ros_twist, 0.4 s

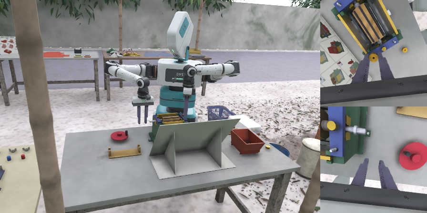R 440 -219 98, 0 0 -100, 36 -93 0, 30. L 464 46 194, 0 0 -100, -100 6 0, 25. Base. Camera 1764 -42 748, -93 -5 -37, -7 100 5

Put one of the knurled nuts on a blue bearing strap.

right_twist: {linear: {x: 0.000, y: 0.000, z: 0.000}, angular: {x: 0.00, y: 0.00, z: 0.00}}
right_gripper: {position: 0.030}
left_twist: {linear: {x: -0.001, y: 0.000, z: -0.006}, angular: {x: 0.00, y: 0.00, z: 0.00}}
left_gripper: {position: 0.000}
cmd_vel: {linear: {x: 0.000, y: 0.000}, angular: {z: 0.000}}
